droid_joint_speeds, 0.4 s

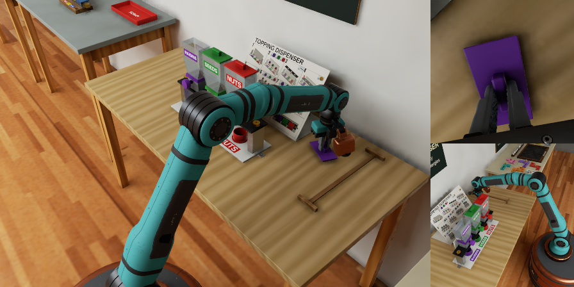R joints -2 27 84 0 68 113, 899 34 28, 1 0 -100, 94 -35 0, 13. Base. Camera -52 -683 1000, 41 65 -64, 82 -56 -4

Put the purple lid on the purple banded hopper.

[-0.03, -0.08, -0.15, 0.00, 0.23, 0.03, 1.00, 0.000, 0.000, 0.000]
